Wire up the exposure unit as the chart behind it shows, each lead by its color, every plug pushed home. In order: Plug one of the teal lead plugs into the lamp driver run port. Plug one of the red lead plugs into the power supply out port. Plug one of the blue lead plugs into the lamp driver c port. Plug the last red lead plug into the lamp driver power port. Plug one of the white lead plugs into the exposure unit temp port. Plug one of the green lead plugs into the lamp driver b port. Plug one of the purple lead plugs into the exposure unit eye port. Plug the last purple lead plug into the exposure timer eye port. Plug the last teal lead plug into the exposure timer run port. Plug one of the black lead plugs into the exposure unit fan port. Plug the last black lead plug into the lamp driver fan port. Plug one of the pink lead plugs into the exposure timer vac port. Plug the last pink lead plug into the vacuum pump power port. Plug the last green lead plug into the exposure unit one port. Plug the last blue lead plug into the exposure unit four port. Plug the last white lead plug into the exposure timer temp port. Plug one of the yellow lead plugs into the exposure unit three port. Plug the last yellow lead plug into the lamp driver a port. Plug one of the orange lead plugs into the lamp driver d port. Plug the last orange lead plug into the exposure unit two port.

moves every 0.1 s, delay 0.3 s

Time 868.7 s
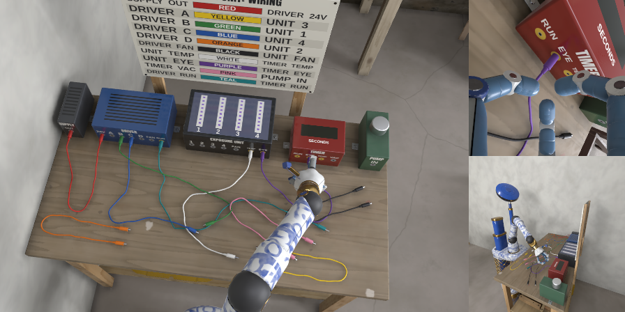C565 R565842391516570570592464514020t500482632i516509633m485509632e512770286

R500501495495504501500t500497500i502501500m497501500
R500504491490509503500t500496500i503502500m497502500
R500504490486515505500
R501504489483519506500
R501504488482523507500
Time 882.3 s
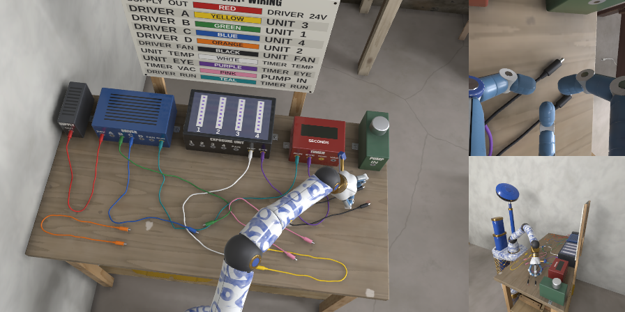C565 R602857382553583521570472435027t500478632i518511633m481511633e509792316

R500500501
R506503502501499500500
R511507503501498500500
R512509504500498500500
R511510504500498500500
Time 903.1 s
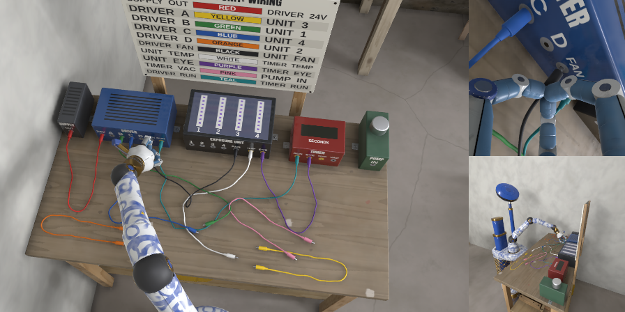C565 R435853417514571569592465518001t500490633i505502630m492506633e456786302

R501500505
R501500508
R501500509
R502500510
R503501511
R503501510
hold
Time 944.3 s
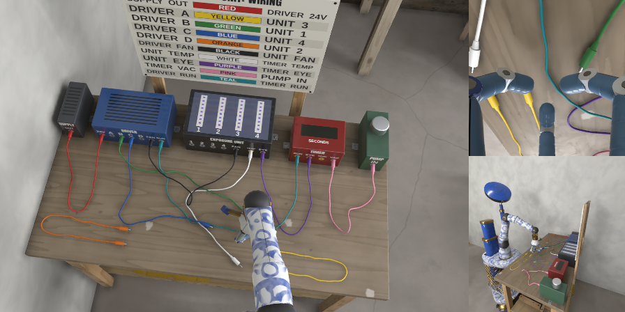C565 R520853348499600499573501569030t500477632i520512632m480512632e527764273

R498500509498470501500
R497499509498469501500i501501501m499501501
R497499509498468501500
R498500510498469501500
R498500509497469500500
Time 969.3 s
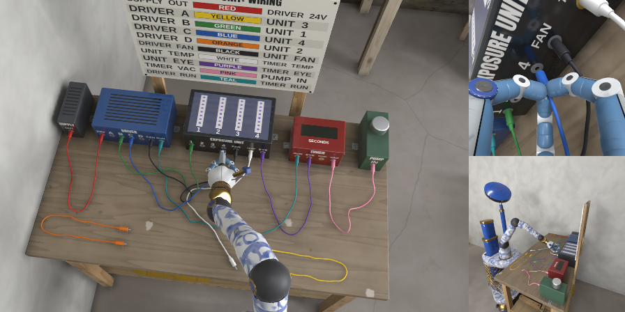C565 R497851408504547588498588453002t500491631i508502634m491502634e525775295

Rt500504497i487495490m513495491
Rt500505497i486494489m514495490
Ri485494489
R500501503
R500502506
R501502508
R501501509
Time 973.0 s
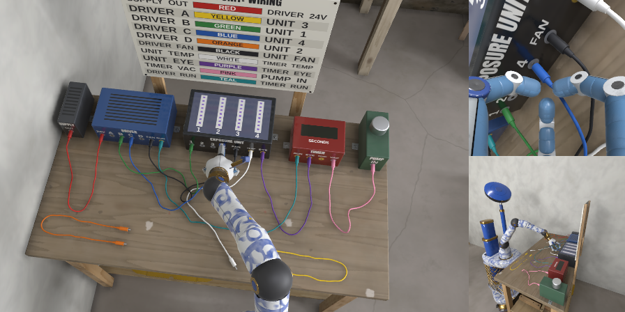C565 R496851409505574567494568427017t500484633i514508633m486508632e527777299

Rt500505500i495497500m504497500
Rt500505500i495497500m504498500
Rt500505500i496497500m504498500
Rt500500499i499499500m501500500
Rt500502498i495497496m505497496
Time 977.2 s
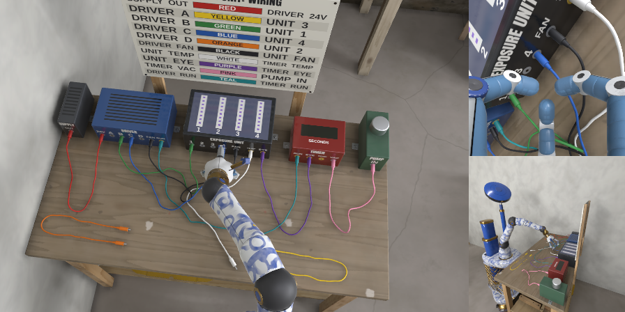C565 R495841401505573568494568427020t500482633i515509632m484509633e528771290

R501502489495503498500t500496500i503502500m497502500
R502503478489505497500t500497500
R503505466482508496500t500498500
R503507457476511495500
R503505450473513495500
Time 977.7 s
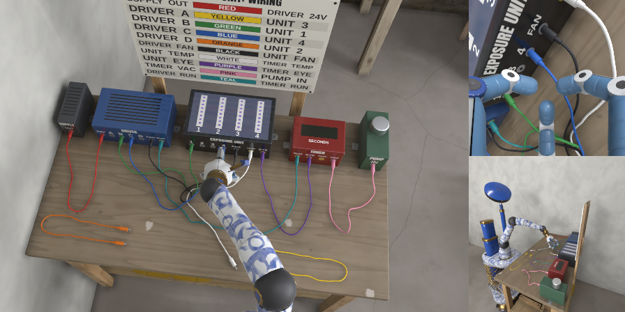C565 R496843396509579561493562422026t500479633i518510632m482510633e527771289

R504504445472514495500
R504502442473515495500
R504501442473515495500
R505502443473515495500
R505505444472515495500
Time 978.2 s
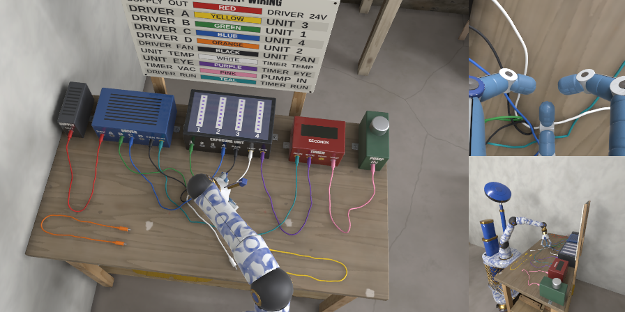C565 R498846363526596510472518406027t500478633i518511632m481511633e525771290

R504511449472514495500
R504518457473513495500
R503523471479509497500
R502524485487505498500
R501516494494503499500
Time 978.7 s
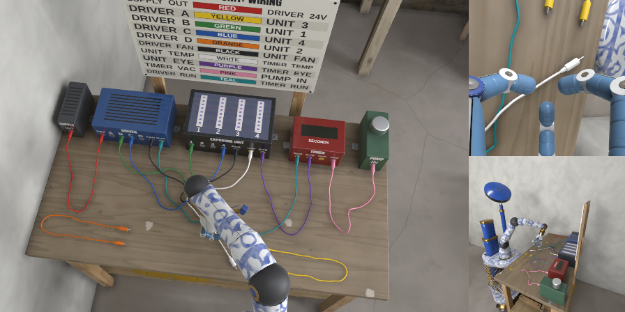C565 R500851336530588462451480415027t500478633i518511632m481511633e524775295

hold
R501500499
hold
R500500499
R503503495
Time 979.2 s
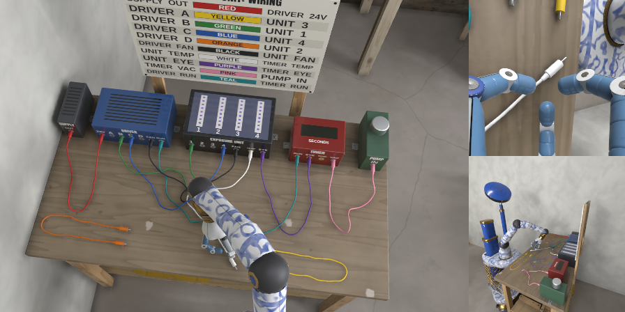C565 R500857332529582451446471421027t500478633i518511632m481511633e525778300

R506506490500501500500
R506508488
R505509490500501500500
R504509494
R502509497t500504500i498498500m502499500
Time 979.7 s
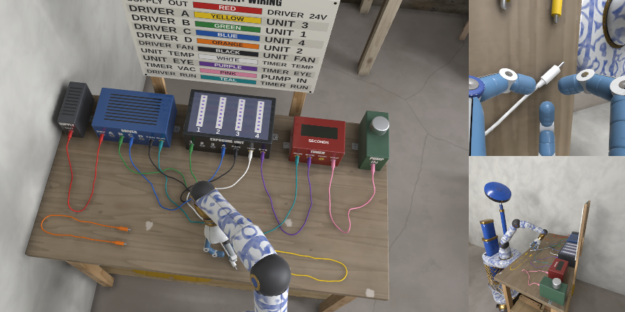C565 R502860328529582450445471421027t500478633i518511632m481511633e526776298

R500506498t500506500i496497500m504497500
R500503500
Rt500504500i496498500m504497500
R500502500t500504500i496498500m505498500
Ri496498500m504498500
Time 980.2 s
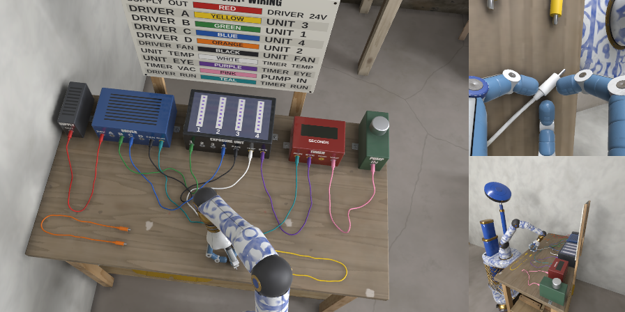C565 R503864326528582450445471422019t500483633i516509633m484509633e526776298

Rt500504500i496498500m504497500
Rt500504500i496498500m504497500
R500501499t500504500i496498500m504497500
Rt500501499i498499499m502498498
Rt500503496i496497496m505497495
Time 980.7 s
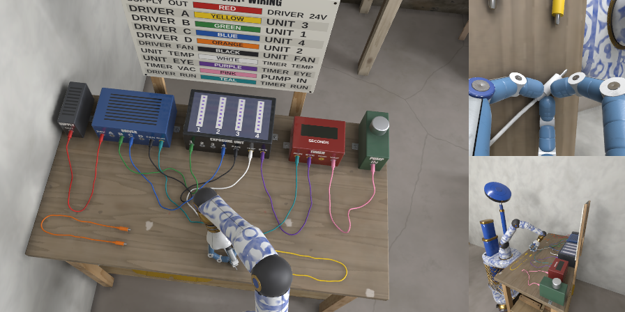C565 R503864326528582450445472422009t500488633i511507633m489507634e526776298

R501499499
R501496500t500503497i497498498
R500492500t500503498i497498499m504497497
R500490500t500503499i498499500
R500489500
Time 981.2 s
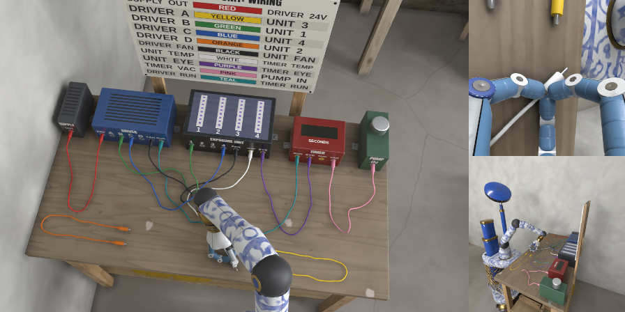C565 R503863326528582450445471422005t500489631i508504630m491506632e526776298

R500487500
R500485500i497499499m505497497
R500485500
R500491500
hold
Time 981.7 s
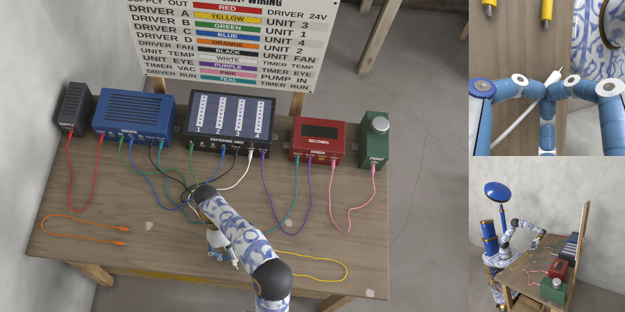C565 R503857326528582450445471421003t500490632i506504630m491506632e526774295

hold
R505493504502506501500t500504498i498499499m505495496
R511486508506513503500t500505497i497498498m507495495
R514482509509520503500i496498498
R514481510511525503500t500506497m507494495
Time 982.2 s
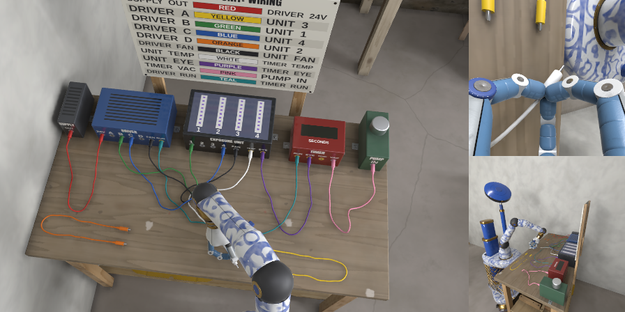C565 R504852328524584451440473425002t500490632i506503630m492506632e527773293

R516480511512528503500
R517479511512529502500
R516479512512530500500
R517480513511530498500t500507495i495497496m509493493
R518482514510530497500t500508495i494496496m510493492
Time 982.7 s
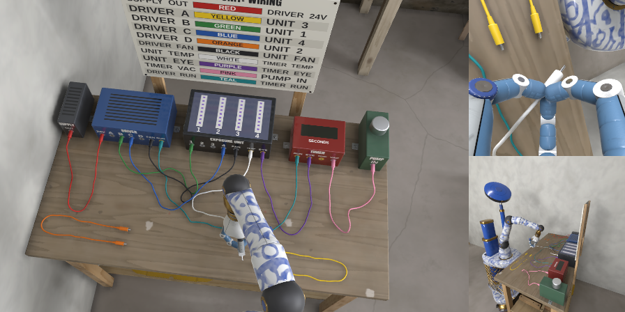C565 R511843333500593463414481453002t500490633i505503630m492506633e532767280

R519485515509530496500t500508494i493496495m511492491
R521489516508531496500
R522492517507531496500t500509494
R523496518505531495500i493496495
R523499518504531495500
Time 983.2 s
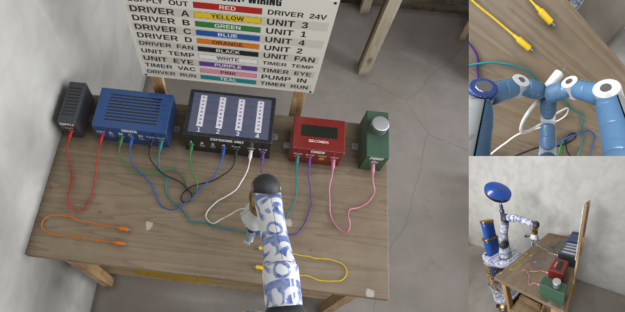C565 R521834341490598485401491507001t500490633i505503630m492506633e532763271

R523501519503532496500
R523502519502532497500
R523502519501532498500
R523502519500532499500
R523502519500532500500
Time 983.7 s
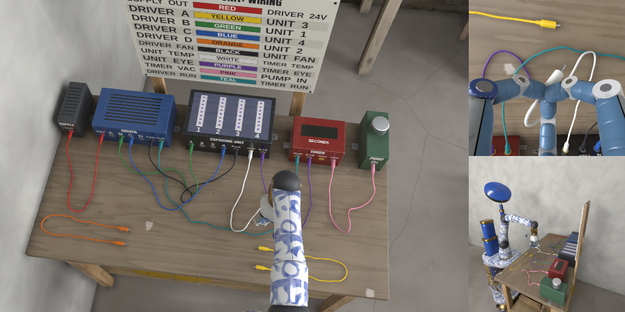C565 R534833352492600497422496563001t500491633i505503630m492507633e534764274

R523503519500532501500
R524503519501532503500
R524503519502532505500
R523504518503531506500
R522506517505531506500
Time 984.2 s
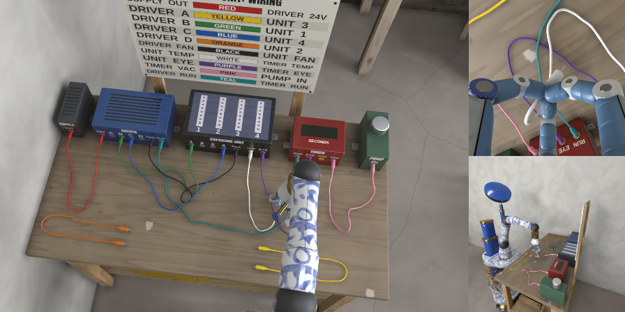C565 R547835363489599502474495596001t500491633i505503630m492507633e539768282

R522508516507531507500
R521509515508530508500
R520511515510529508500
R519512514512529507500
R518513513514529506500
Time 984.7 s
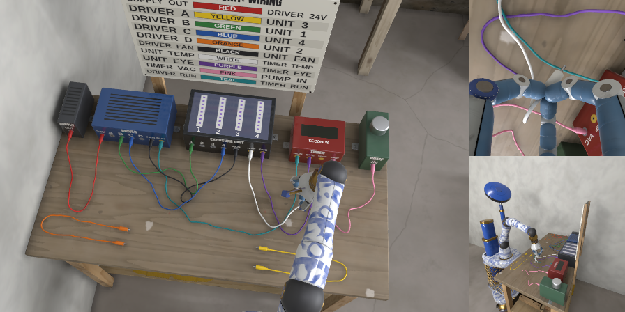C565 R560838373482596520534487593001t500491633i505503630m492507633e543770285

R517514512516528505500
R515514513517527504500
R512513514518527502500
R511513515519526500500
R509512516518523498500
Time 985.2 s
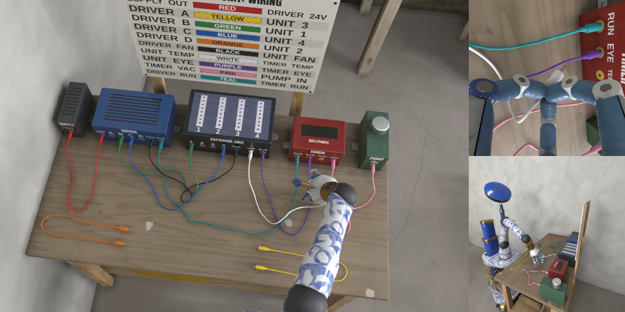C565 R571846383493583555581473551001t500491633i505503630m492507633e543768279

R508512520513516498500
R505512522507508498500
R503507515504503498500
R499501505502501499500
Rt500507495i494496496m510492492
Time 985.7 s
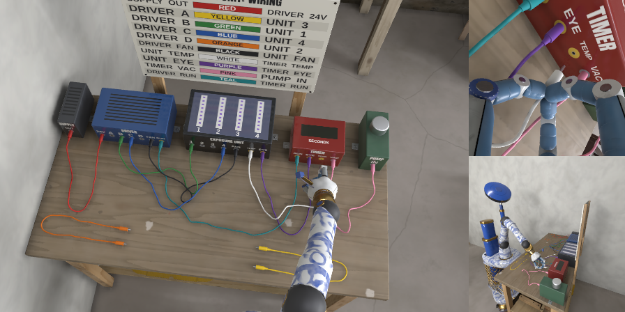C565 R576852393513569572592464518001t500491633i505503630m492507633e544769282

Rt500506496i495497497m508493493
hold
hold
R499499505499500500500
R499497510498500500500
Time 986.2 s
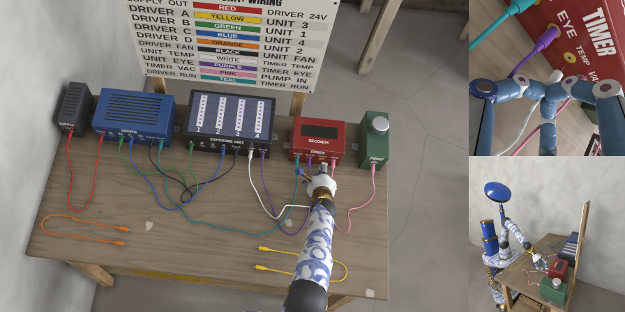C565 R576852394514567573592463516001t500491633i505503630m492506633e544769283

R501500509
R504503506
R503502504
R500501503
R500499504
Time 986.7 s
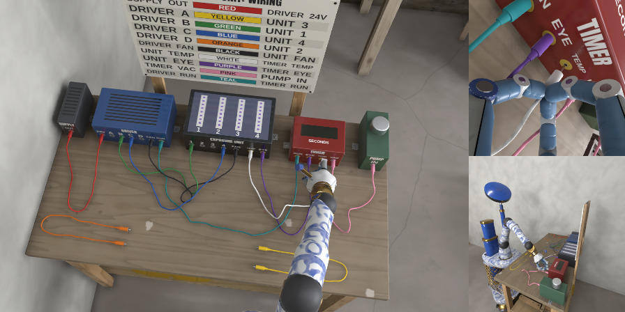C565 R577853398514569571592464517001t500491633i505503630m492506633e542771287

R500499504
R500499503m509493493
Rt500508495i494496496m510493492
R501500502t500509494i493496495m511492491
Ri492495494m512492490
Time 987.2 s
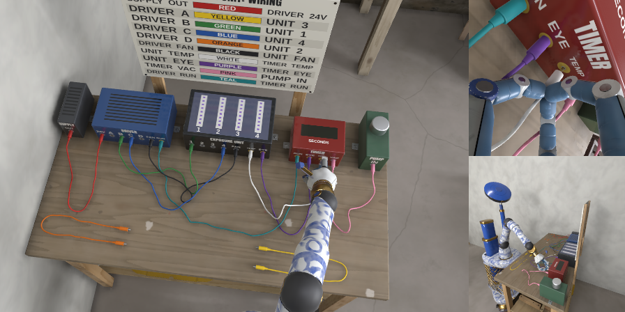C565 R577853399514569571592464517001t500491633i505503630m492506633e542771288

hold
R501500505
R502500508
R502500509
R502499509
R502500511
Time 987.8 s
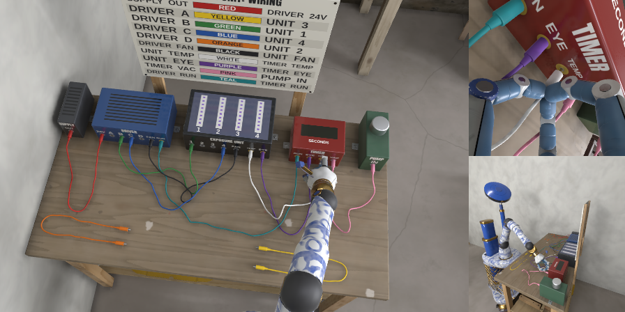C565 R577853400514569571592464517001t500490633i505503630m492506633e542772289

R502501511
R502500509
hold
R501501505
R501501502i493496495
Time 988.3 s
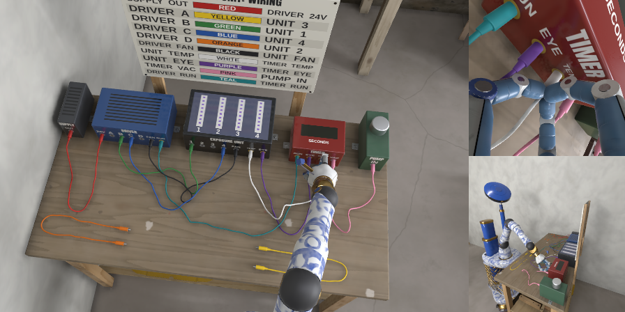C565 R577852402514569571592464517001t500490633i504502630m491505633e542773290

R500501501t500506496i497498497m509495493
R500501500t500500498i504502501m501499497
R500500499t500495500i508505503m496502499
R500500497i509505503m495502499
R499497495t500494501m494502501
R499494493m495502501
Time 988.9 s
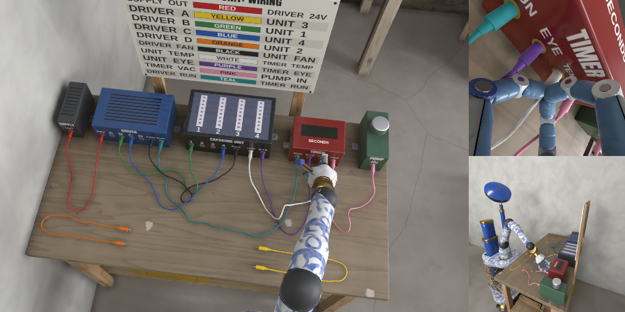C565 R577852401514568572592463517004t500489632i507504630m491506632e542772290

R498490489t500493500i504502500m494503500
R497485484i502502500m497502500
R497479480t500498500i502501500m499501500
R498478479t500501500
R499486486t500502500
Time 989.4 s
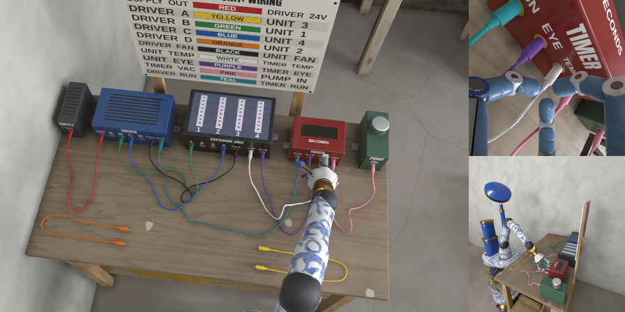C565 R576849397514568572592463517020t500481633i515508633m484509632e540769284

hold
Rt500501500
hold
R499500499499499500500t500497500i503502500m498501500
R495500493495496501500
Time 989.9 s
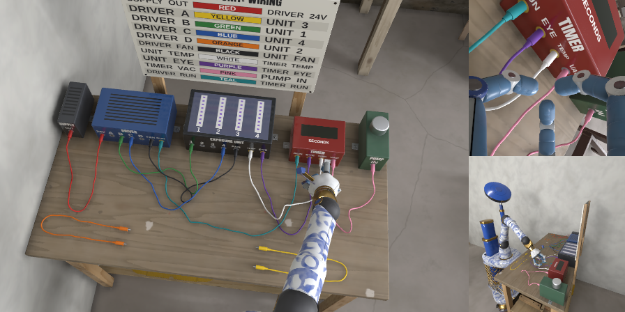C565 R576842390514568572592463517021t500481633i516509633m484510633e538766277

R491500486490492502500m498501500
R488500481485486501500
R485501478482481501500
R483502474481478500500
R481502470481475498500
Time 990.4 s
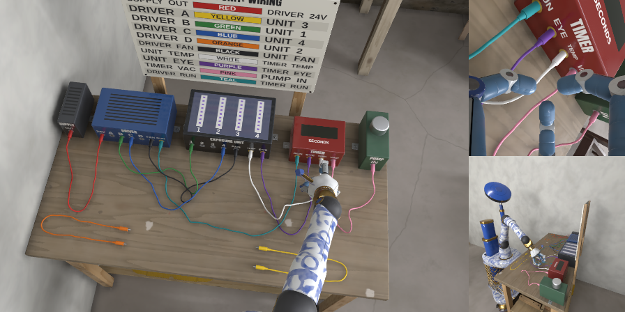C565 R572842386507576565590467529026t500479633i518511633m482510633e537766276

R478501468484473497500
R476500466488471497500
R476500463492470497500
R475500462495469499500
R474500462499468501500
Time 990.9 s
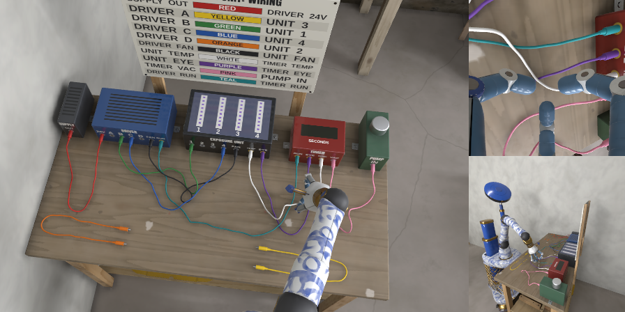C565 R560844367486593534561481577027t500478633i519511633m482511633e537765274

R475502462502468504500
R476506462504469507500
R478510465504471510500
R481515470504473513500
R484520475504475514500
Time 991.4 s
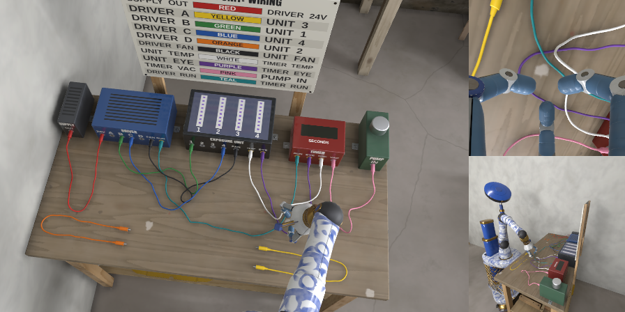C565 R547845348471593522513481597027t500478633i519511633m482511633e534762262

R490524483503482511500
R494524491501490507500
R498515496500495503500
R499505499500498501500
hold
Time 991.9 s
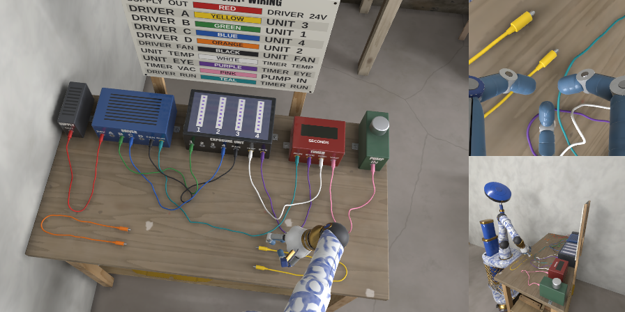C565 R537855334445583512477472593027t500478633i519511633m482511633e537763267

R500499500
R499500500
R494503501
R488506503
R486508503
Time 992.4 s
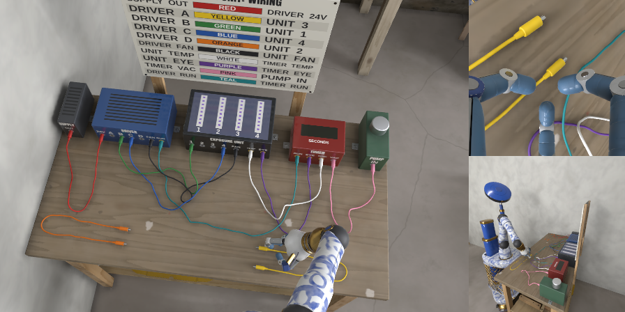C565 R537858334444582510474471592027t500478633i519511633m482511633e538763268

R488509502
R492510501
R496509501t500504500i497498500m502499500
R499506500t500506500i495497500m504497500
R500503500
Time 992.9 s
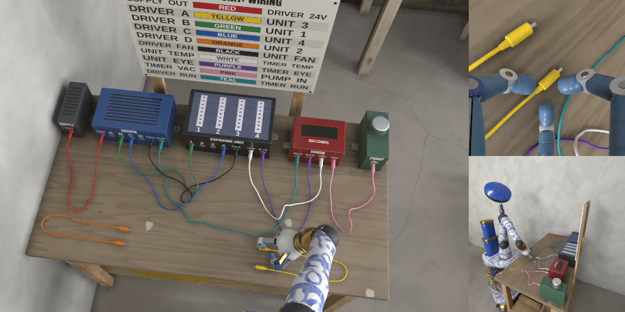C565 R530863335443582510474471592027t500478633i519511633m482511633e538764270

R500502500t500504500i495497500m504497500
Rt500504500i495497500m504497500
Ri495497500m504497500
R499502500t500504500i495497500m504497500
Rt500504500i499500500m504497500
